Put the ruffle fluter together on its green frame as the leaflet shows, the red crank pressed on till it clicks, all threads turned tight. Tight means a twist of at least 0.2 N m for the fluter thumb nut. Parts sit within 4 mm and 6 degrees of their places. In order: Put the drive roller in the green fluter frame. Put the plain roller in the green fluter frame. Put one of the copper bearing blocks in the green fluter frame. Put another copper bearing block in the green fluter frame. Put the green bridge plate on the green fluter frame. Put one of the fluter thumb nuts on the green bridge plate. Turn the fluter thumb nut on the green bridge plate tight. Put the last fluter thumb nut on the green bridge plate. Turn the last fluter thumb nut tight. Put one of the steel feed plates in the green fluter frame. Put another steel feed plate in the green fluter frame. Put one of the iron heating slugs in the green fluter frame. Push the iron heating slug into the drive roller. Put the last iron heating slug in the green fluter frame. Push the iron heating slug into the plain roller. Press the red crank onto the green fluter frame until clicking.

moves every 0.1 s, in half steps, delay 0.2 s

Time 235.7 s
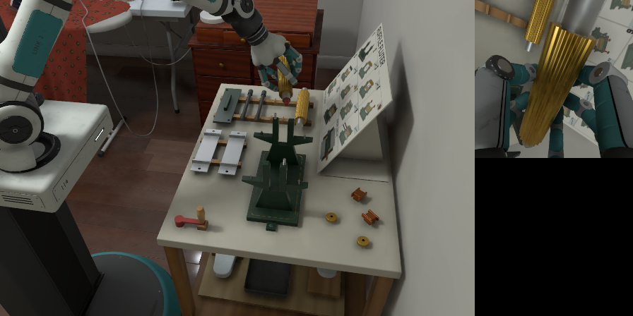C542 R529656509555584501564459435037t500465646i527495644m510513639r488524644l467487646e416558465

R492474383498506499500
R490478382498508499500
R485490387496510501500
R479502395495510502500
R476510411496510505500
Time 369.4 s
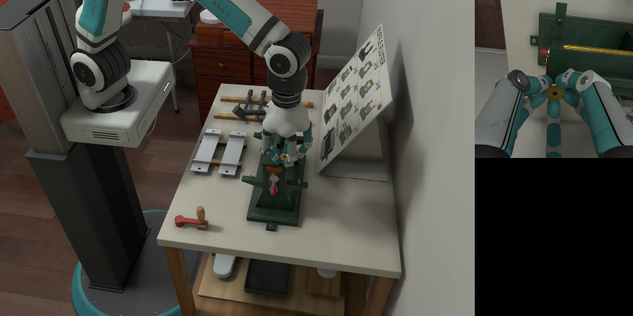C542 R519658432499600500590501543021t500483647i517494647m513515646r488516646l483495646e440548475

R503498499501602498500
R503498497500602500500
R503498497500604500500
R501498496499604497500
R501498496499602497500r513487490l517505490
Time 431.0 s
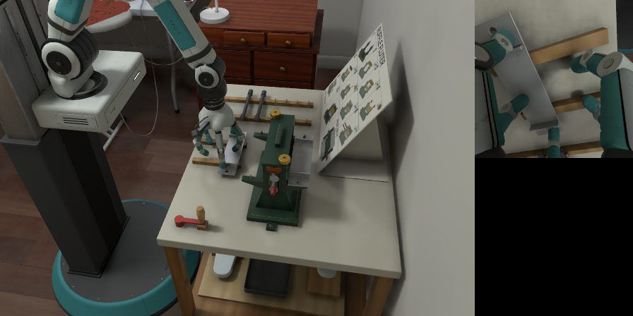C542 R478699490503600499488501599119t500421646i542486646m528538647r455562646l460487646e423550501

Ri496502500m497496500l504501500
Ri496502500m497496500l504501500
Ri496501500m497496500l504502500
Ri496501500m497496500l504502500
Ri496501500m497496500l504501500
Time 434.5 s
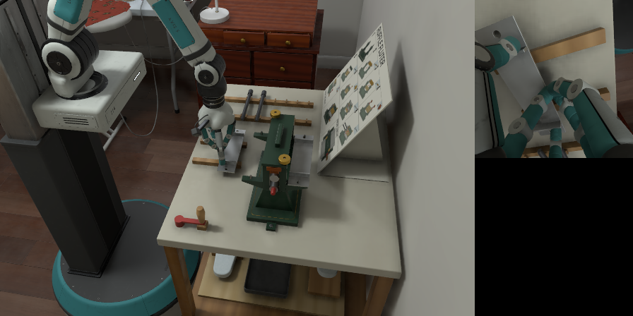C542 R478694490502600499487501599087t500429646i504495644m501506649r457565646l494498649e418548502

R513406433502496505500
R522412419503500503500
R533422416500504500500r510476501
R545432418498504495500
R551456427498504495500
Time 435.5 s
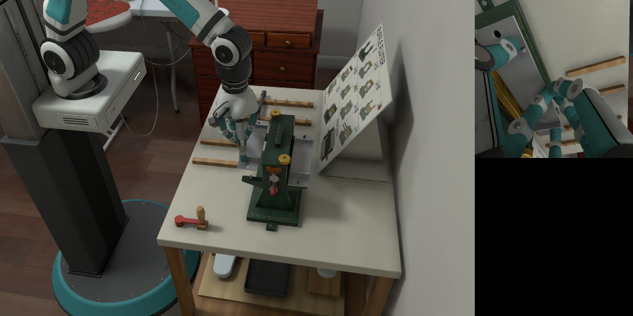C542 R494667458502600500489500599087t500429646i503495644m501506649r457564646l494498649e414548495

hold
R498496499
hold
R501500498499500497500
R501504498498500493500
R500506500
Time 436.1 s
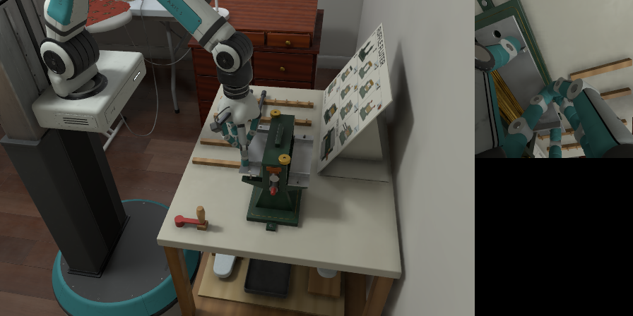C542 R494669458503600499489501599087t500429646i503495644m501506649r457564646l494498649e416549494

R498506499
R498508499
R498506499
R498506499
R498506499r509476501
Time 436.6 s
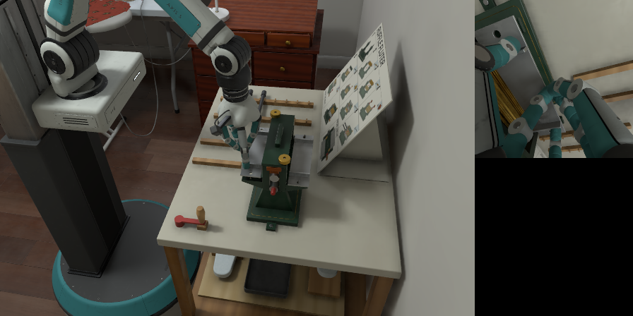C542 R495672458506600499489502599087t500429646i503495644m501506649r457564646l494498649e417549493

R498508499
R498508499
hold
hold
hold
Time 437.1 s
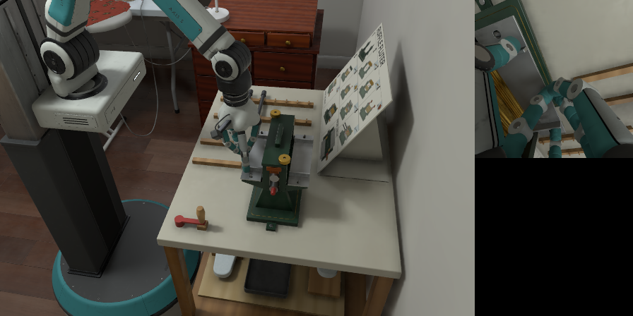C542 R495675458506600499489502599087t500429646i503495644m501506649r457564646l494498649e418550493

R498498499t500511500i492505494m493487491r507485502l515505491
Rt500502500i498501499m498497498r501496501l504501498
Rt500499500i501500500m500501499r500501500l499500499
Rm501501498l498499498
Rr499500500
Rt500499500i501500499m501500498r499500500l499499498
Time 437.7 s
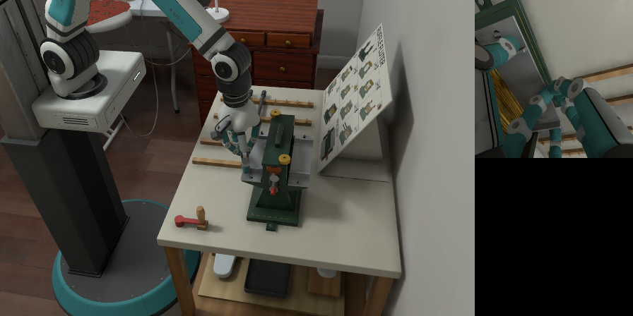C542 R495675458506600499489502599091t500427646i505495645m502508649r456566646l493498649e418550493

Rt500498500i502500500m502501499r498501500l498499499
Rt500498500
Rm501501500
Rt500503500i506500501m503502500r500499500l497499500
Rt500506501i510499502m505504500r500497501l495498500
Rt500507501i513498502m507506500r500496501l492498500
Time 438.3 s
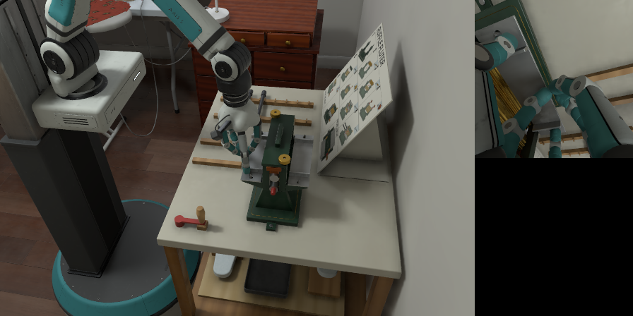C542 R495675458506600498489502599095t500425646i507495644m504510647r454567646l490497647e418550493

Rt500506500i511498501l493498500
R497500501t500506500r501496500
Rt500507500i506498501m504505501r499497501l495498501
Rt500510500i494502498m496494497r504492502l507502497
Rt500512501i489504496m493490495r507488503l512504495
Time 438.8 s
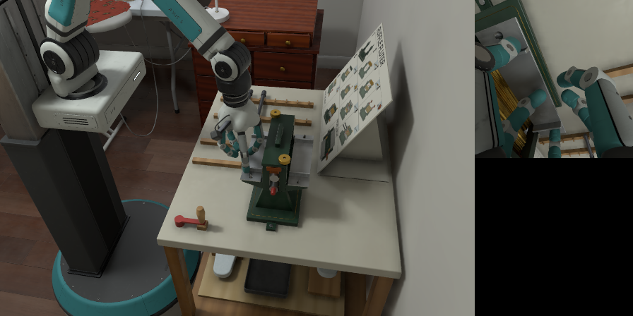C542 R495675458506600498489502599097t500430646i521493646m511515647r454567646l482494647e418550493

Rt500505500i495502498m497495498r503495501l505502498
R497498501t500499500i505498501m503505502r500500499l494498502
Rt500498500i508497503m505507503r499501500
Ri507498502m504506502r499501500l493498502
Rt500499500i504499501m503504501r499501500l496499501
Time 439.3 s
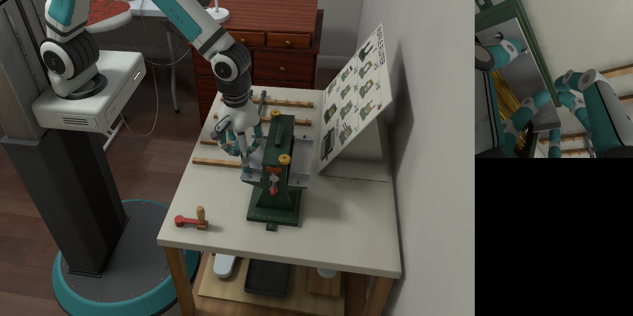C542 R495675458506600498489502599094t500430646i516494644m508511645r453567646l487496645e418550493

Rt500498500i504499500m502503500r499502500l496499500
Rt500495500i507498500m504506500r497504500l493498500
Rt500494500i513496500m507510500r496505500l488496500
Rt500498500i514496500m508511500r497502500l487496500
Rt500502500i514496500m508511500r499499501l487496500
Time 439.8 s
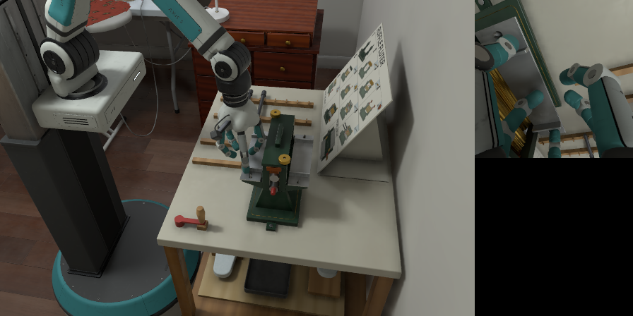C542 R495675458506600498489502599106t500426646i525491646m513519647r451570646l478493647e418550493

Rt500504500i513496500m508510500l483494500
Rt500504500i512496500m507510500r501497501l478493500
Rt500504500i512496500m507509500r501497500l474491499
Rt500504500i511496500m507509500r502497500l470490498
R510492497i508497500m507509500l466489497
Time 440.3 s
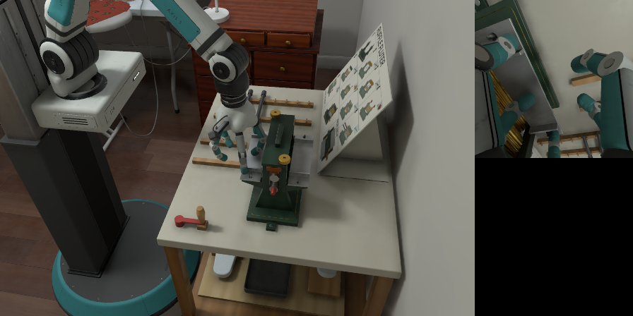C542 R493676458506600499489502599120t500427646i547485646m526536647r449570647l465489646e418550493

R510492495t500506500m507509500l474491499
R508492496500500500500r503497500l485495500
R504490499501500503500r505494500l490496500
R493488502m501501500r506492500l493497500
R482484502499500502500t500510501i494502500m496494500r502496502l508503499
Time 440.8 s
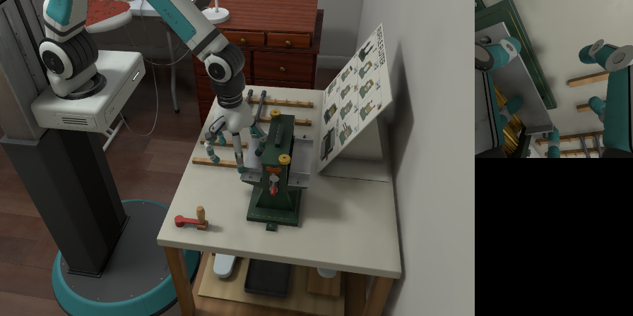C542 R492676458506600499488502599125t500430646i556482646m534547647r451567647l449484647e417549493

R480488503t500515500i486505499m491488498r507489503l518506497
R489494502500500500500t500517499i481506497m488483497r511484503l519506496
Rt500514499r511484502l510503498
R498498499t500495500i513496501m508511501r505493497l483494502
Rt500490501r501498497
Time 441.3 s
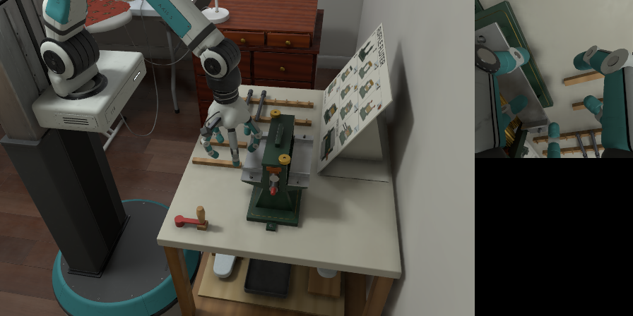C542 R489673459506600499489502599091t500448646i541486645m526535645r462553649l462488644e414547494

hold
Rl493498500
Rt500501500i499500500m499499500r501500500l501501500
R492490512498496495500t500505500i494502500m496495500r503497500l506502500
R486476529493490489500t500508500i491503500m494493500r505494500l509503500
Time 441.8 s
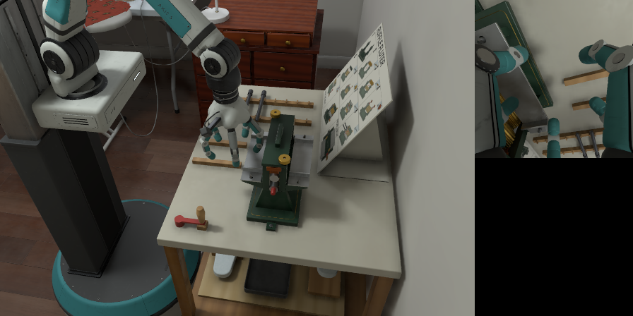C542 R489673459506600499489502599103t500440647i556482646m535548646r465548647l444482646e414547494

R485478561486478480500t500510500i490503500m494491500r506491500l510503500
R491492592480464472500t500511500i489504500m493491500r507491500l511503500
R498506609481456470500t500511500i489504500m493491500r507490500l511504500
R502512611484454473500t500511500i489504500m493491500r507490500l511504500
R506518610488454481500t500511500i489503500m493491500r507490500l511504500
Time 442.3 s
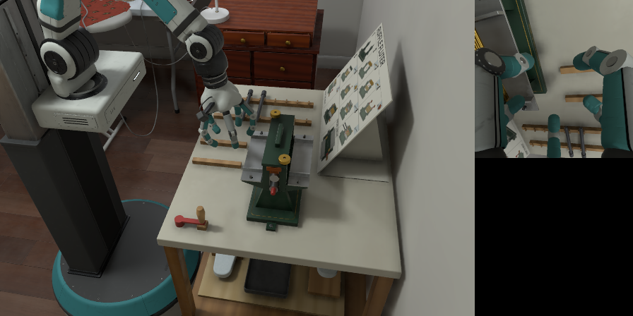C542 R487670472521597491473515595081t500452647i545485646m528538646r471540647l455485647e402542503

R512522610491452488500t500511500i490503500m494491500r507491500l510503500
R521522611492452497500t500505500i495501500m497496500r503496500l505501500
R528520609490454503500t500504500i496501500m498497500r503496500l504501500
R534522607489454507500t500504498i495502498m497496498r503495498l505502498
R539524607488456509500t500501500i500501500m500500501r500499500l501500500
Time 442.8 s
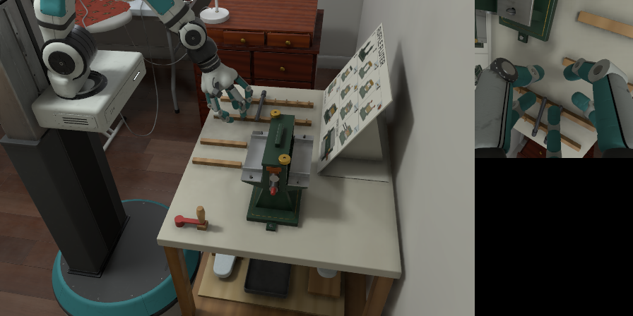C542 R492675506539592493435532569049t500468647i530490646m519526646r481527647l470490647e401542510

R539528601486460510500t500501500i499500500m500499500r501499500l501501500
R537528595484464509500t500505499i494502498m496494498r504494498l507502498
R530526585487468506500t500499500i501500500m500499500r500500501l499500500
R524524570490474503500t500499501i502499501m501501501r499501501
R519518555493480502500r498503501
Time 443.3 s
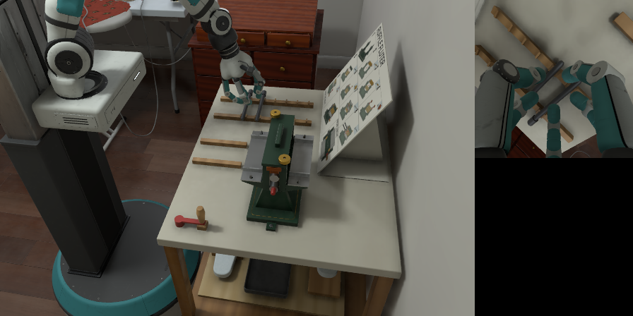C542 R502682532533594494413533537041t500472646i527491646m517523646r483523646l474492646e415547518

R513512543496484501500
R507506523498490499500
R502502507
hold
hold
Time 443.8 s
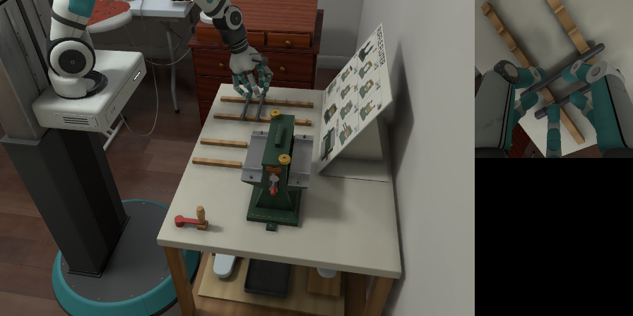C542 R507687546532594493407533518043t500470647i529490647m518524647r482524647l472491646e423552526

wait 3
R497496497
hold
hold
R503518497
R510536495499500502500
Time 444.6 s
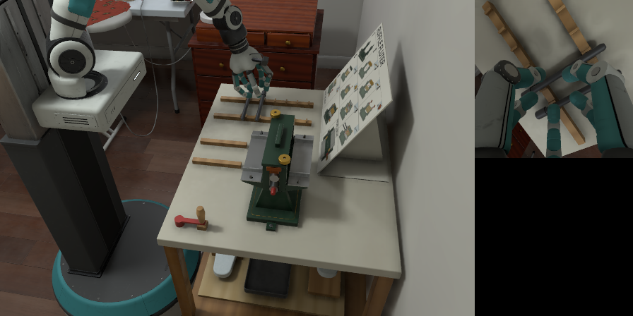C542 R507687546532594494407533518044t500470647i529490647m518524647r482524647l472491646e423552525

R513544494
R512542496
R512536496
R510528495
R505516498
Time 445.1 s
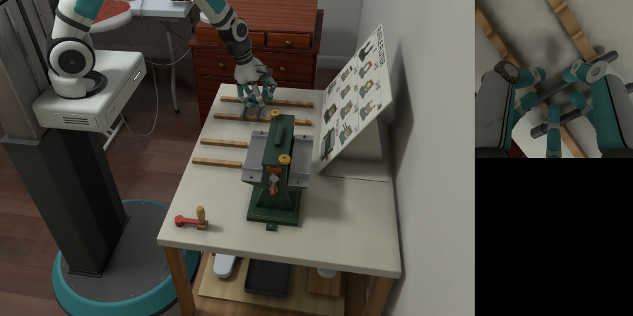C542 R510697545531595493407532518044t500470647i529490647m518524647r482524647l472491646e431557527

hold
hold
Rt500503500i499501500m498499500r500500501l501500501
Rt500506500i495502500m496496500r502497501l504501501
Rt500506500
Rt500506500i495501500m497495500r503496500l506502500
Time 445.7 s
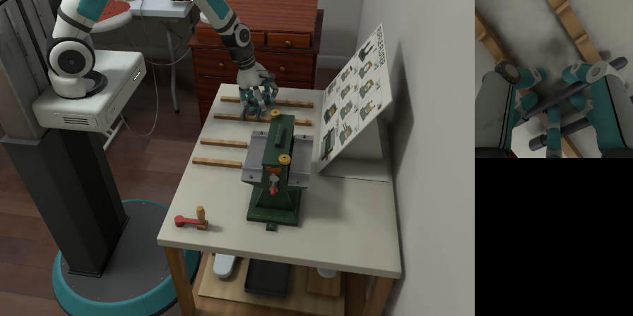C542 R511701545531595493407532518039t500473647i527491647m516523647r484523647l472491647e434559528

Rt500506500i495502500m497495500r504495500l506502500
Rt500506500i495502500m500499500r504495500l506502500
Rt500506499i495502500m500500499r500499499l506502499
Rt500506500i495502500l506502500
Rt500505500i495502500l506502500
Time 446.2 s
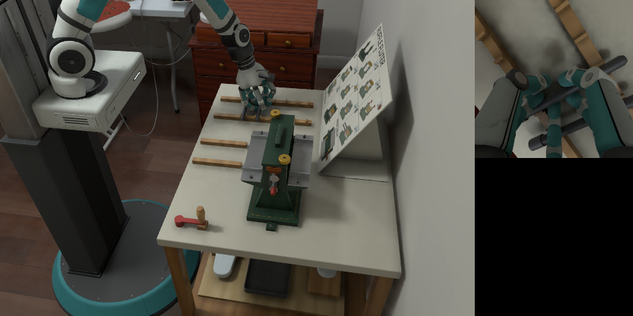C542 R511701545531595493407532518028t500482647i521493647m514520648r487519648l480493647e434560528

Rt500505500i494502499l506502499
Rt500506500i494502500l507502499
Rt500505500i494502500l506502500
Rt500506500i494502500l506502500
Ri493503499l508503500
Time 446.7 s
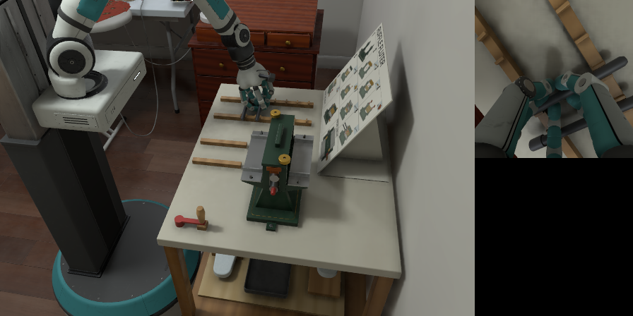C542 R512701545532595493407532518024t500491647i514495648m514521647r486521647l487496648e434560528

Ri491503500l509503500
Rt500505498i490503500m499497499r501497499l510503499
Rt500507496i492502494m497494498r503494498l510503493
hold
Rr503494497
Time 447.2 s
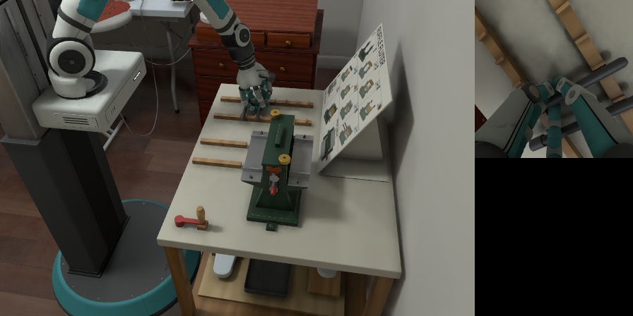C542 R512701545532595493407532518023t500492649i510497651m514521647r486521647l490498652e434559528

Rt500505497l508502494
Ri493501496l507502495
R499494497t500504497
R501476490i494501497
R508454477501500498500t500503498i494501496m499495498l507502496
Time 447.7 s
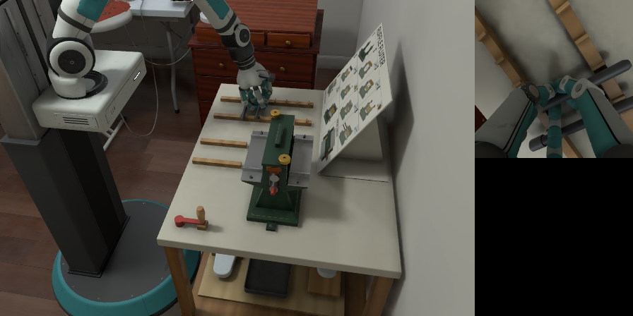C542 R512701545531595493407532518020t500495647i511498648m513520647r487521647l489499648e434559528

R520446454502500494500t500503498
R533448431501500492500l506502496
R539454414501502492500
R539458408499502491500i495501497
R536466409498500493500
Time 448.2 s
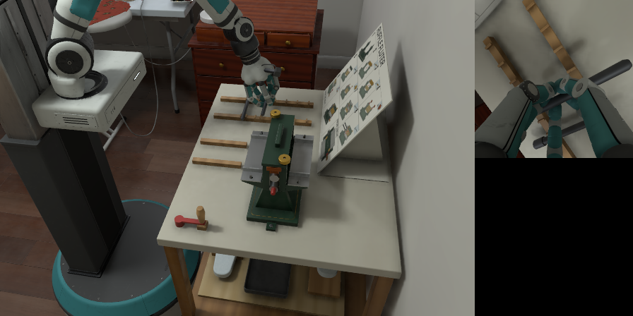C542 R518689533536593494409536519020t500494646i511498647m513520647r487521647l489499648e429555522

R532476414498500493500
R529482423496500492500l505502497
R522488436t500502498
R515492450497500497500i495502497
R511494462497500497500
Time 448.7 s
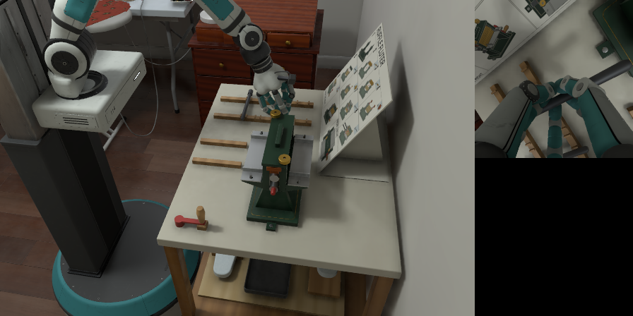C542 R527682510541591492411542518020t500495646i511499647m513520647r487521647l489499648e429553512

R505496479
hold
R496496499l504502497
R496496499i496502498
hold
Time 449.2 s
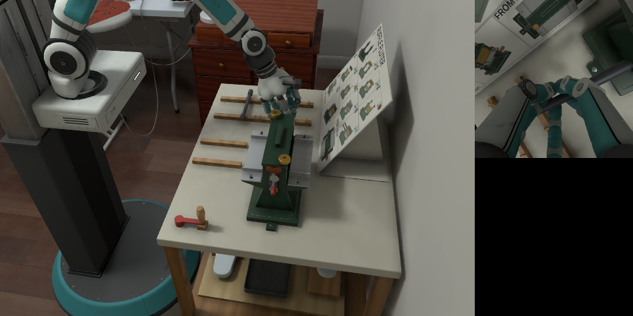C542 R530682503543590491412543517020t500494645i511499647m513520647r487521647l489499648e430554509

hold
Rl504503498
hold
hold
hold
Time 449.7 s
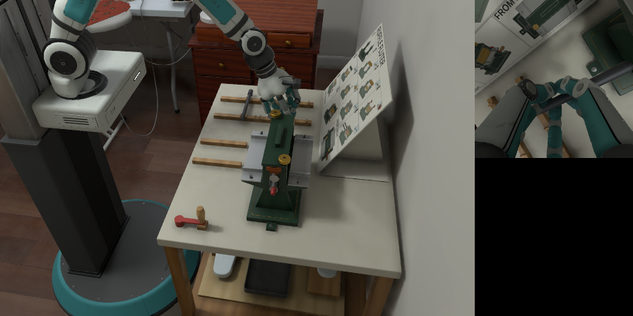C542 R529682503543590491412544517020t500494645i512499647m513520646r487521647l489499647e430554509

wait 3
Rt500502498
Ri496502497l503503497
hold
hold
Rt500501499i497501498
hold
hold
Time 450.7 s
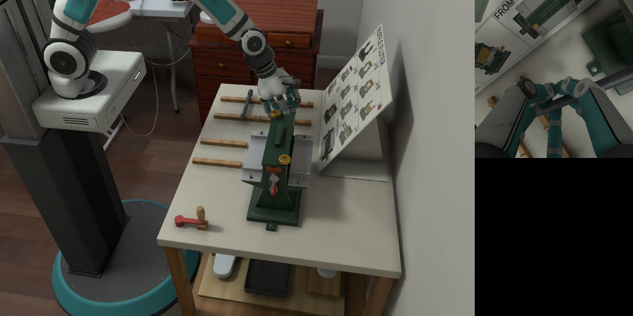C542 R529682503543590491412544517017t500495644i511501646m512517646r488520646l489501647e430554509

Rt500501500
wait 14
R499498497
R501506492
R503512486
R501508485
R496500486
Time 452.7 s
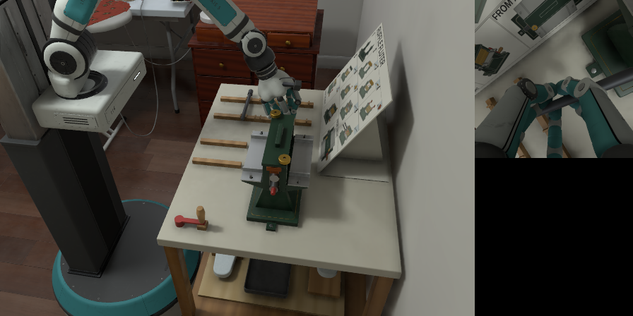C542 R530683502543590491412543517017t500495644i511501646m512517645r488520646l489501647e431554509

R494496487
R495496485
R493494483
R492490480m499499499
R491492476496500501500
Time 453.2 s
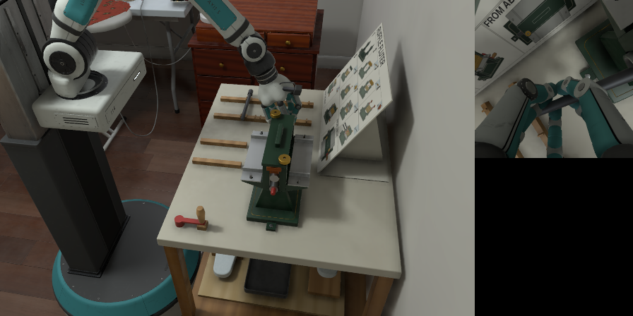C542 R530684498543590491412544517016t500495644i511501646m512516645r488519646l488501647e431555507

R492494474493500502500
R493498478493500502500r501497499
R495500483493500502500
R494502492491500501500
R497504497491500501500
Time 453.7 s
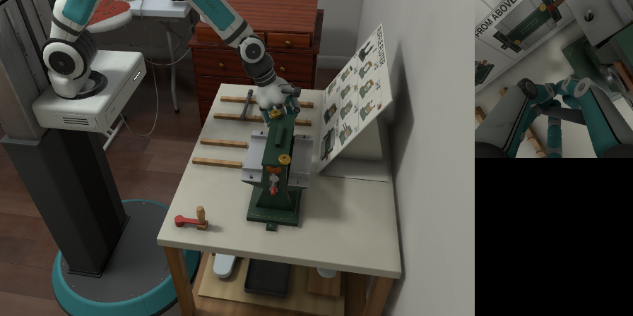C542 R528683492542590487411543515014t500495644i512501646m511516645r489517645l488502646e430554506

R498502499494500500500l504500499
hold
Rt500493501i503498501m502502502r498501501l497498501
Rt500497502i499499502m500499502r500498502l500499502
Rt500497501i498499501l503500503
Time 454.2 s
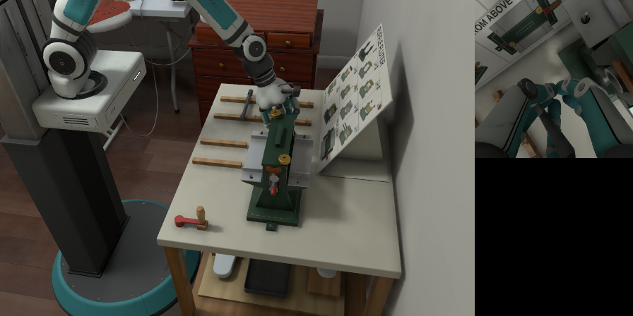C542 R528684492541589482411544513014t500495644i512501646m511516645r489516645l489502647e431555507

Ri496500500m498497500r502497500l505500502
Rt500501500i493501501m497496500r503495500l506500500
Rt500500501m497496500r503495500l506500499
R498498499m497496500r503495500
Rt500502500i495500499m497495500r504494499
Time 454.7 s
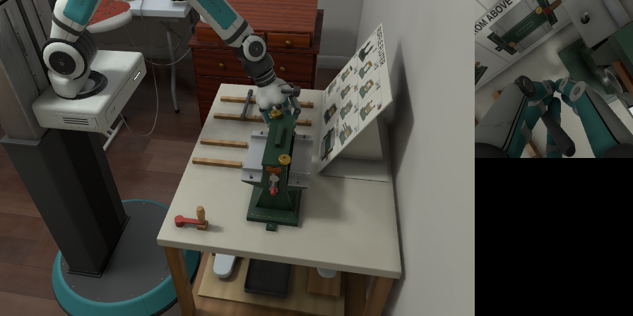C542 R528684492541589482411544513012t500491646i510500651m510514647r491514648l490500651e431555507

Rm496494499r504493498
Rt500503499m496494499r504493498
Rt500495498i504499496m499498498r500498498l496498495
R498500499496500501500t500492499i508497496m502502498r497502498l489496493
R499500502t500489499i513496497m504505498r494506497l485495494
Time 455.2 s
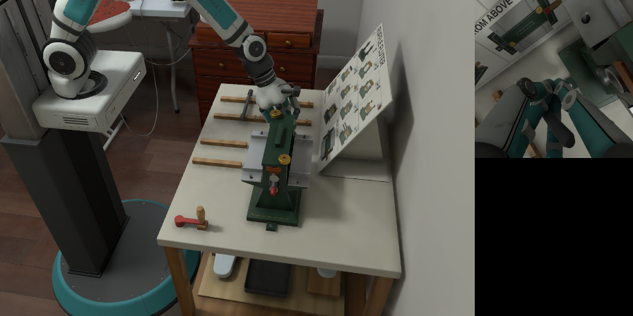C542 R528684492541589482411544513008t500490647i509498651m507511648r493511648l491498651e431555507

R501500504497500501500t500489500i513496498m506507499r493508499l486496498
R499500504497500501500t500490501i512496500m507509501r491510501l489497502
R497500501t500492501i508497500m506508501r492510501l493498502
Rr493508500
Rt500498500r495505500l499499501
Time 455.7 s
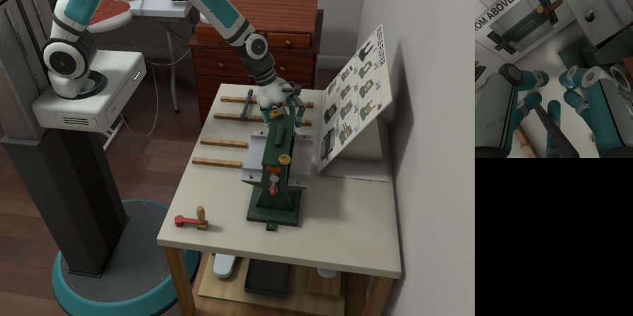C542 R528684493540589479411543511036t500474647i525493647m515520647r485522646l474493646e432555508

hold
Rr499500500
Rr501498500
Rt500501500i499499499l501500499
Rr502497500
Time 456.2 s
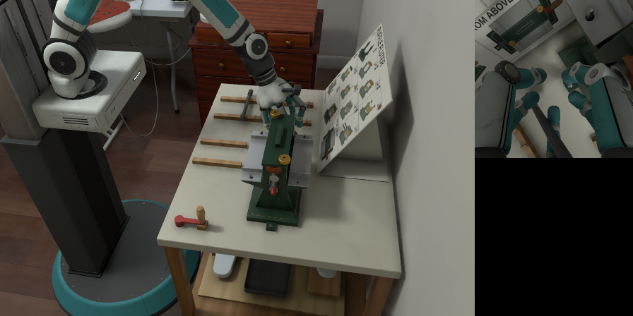C542 R528685493540589479410543511043t500472647i527492647m516522647r480527646l473492647e432555508

Rr502497500
Rr502496500
hold
Rr502497500
hold
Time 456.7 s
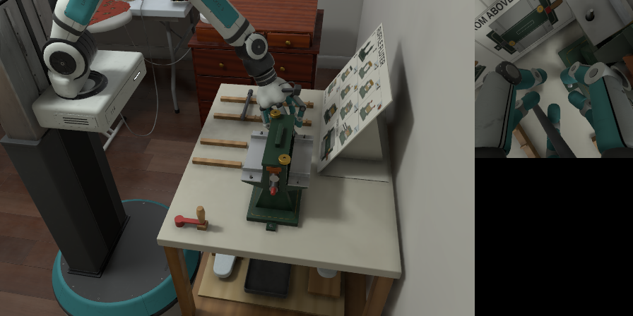C542 R528685493540589479410543511040t500473646i526491646m516522647r483523647l474492646e432555508

Rr501498500
hold
R494484504500502500500t500503500i498501501m497496500r502497500l503500501
R488460515498504499500t500505500i496502500r503495499l504501500
R486432533494510498500t500505500i496502500m496495499r503495499l505501500
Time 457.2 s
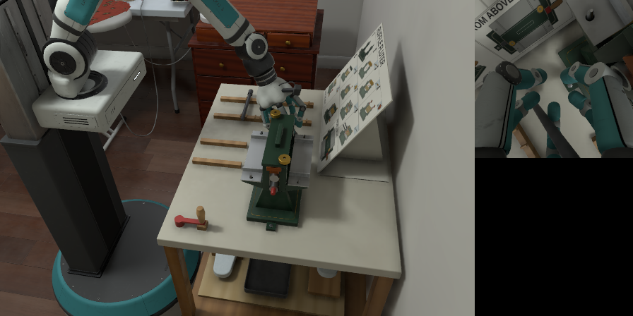C542 R528684493540589479410543512038t500473647i526491646m516522647r485521647l474492646e432555508

R489412551488518498500t500505500i495502500m496495499r503495500l505502500
R492422565479526499500t500505500i496501500m497495500l505501500
R492452578469534498500t500505500i495501500m497496500r503496500l505502500
R498494573463536498500t500505500i495502500m497496500r503496500l505502500
R508540556461532495500t500505500i495502500m497496500r503496500l505502500
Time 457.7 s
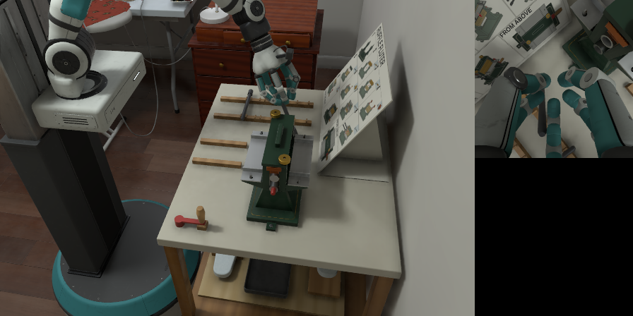C542 R525666505537585462414546521022t500481647i520494647m511515647r489515647l481494647e423550515

R515570541461530495500t500505500i495502500m497496500r503496500l505502500
R515578535463526489500t500505500i495502500m497496500r503495500l506502500
R514574532464522483500i495502500
R512560527469518481500t500503498i495501497m497496497r503496497l505501497
R510546520476512483500t500501500i497501499m499498499r501499499l502501499
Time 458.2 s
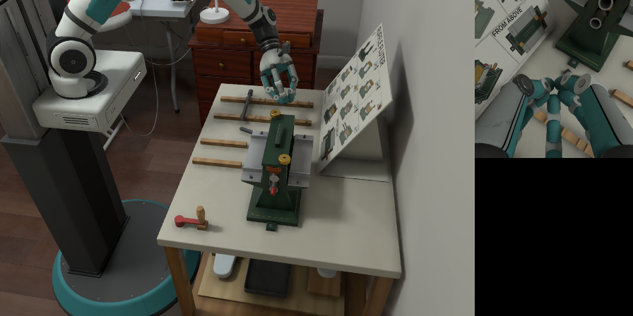C542 R528679518525562426424561525008t500488647i513496647m507510647r493510647l488496647e442568534

R503526510485506488500t500501500r501499499l502501499
R499508502m499499500r501499500
hold
hold
R499498491517512495500t500500499i499500499m500500499r500500499l501500499
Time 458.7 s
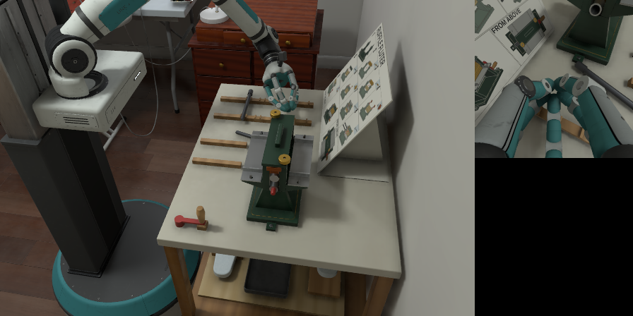C542 R530688522524547415433572520007t500489647i512496647m507509647r493510647l488497647e451585544

R497496484535524491500t500496499i502499499m502503499r498502499l498499499
R494494475549536487500t500493499i506498499m504505499r496505499l494498499
R491494471557544484500t500490500i508497500m506508500r495508500l491497500
R487494466560550481500t500489500i510497500m507509500r494509500l489496500
R480494461560556481500t500489500i511496500m507510500r493510500l489496500
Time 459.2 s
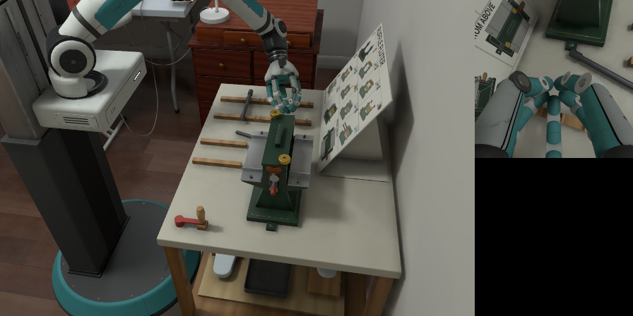C542 R529688519512568427447566553015t500484646i515495646m509513646r491512646l485495646e450580538

R470494458555560481500t500491500i510497500m506508500r494508500l490497500
R462496457553560482500
R452498456548562483500
R448500456543564485500
R447504463536558489500r499501500
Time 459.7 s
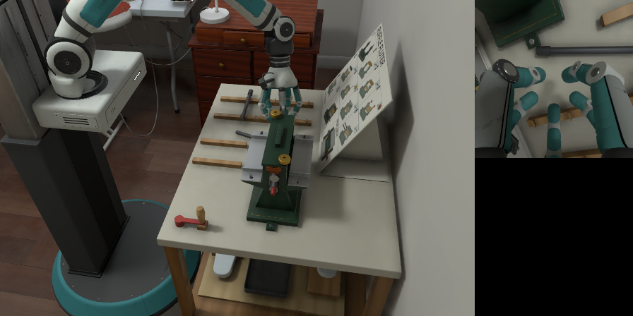C542 R522688509499595469500531595044t500470646i528491646m518524646r483524646l471491646e444566520

R451504470528548493500
R459502479521538495500
R469502485514530496500
R482500490507516498500
hold
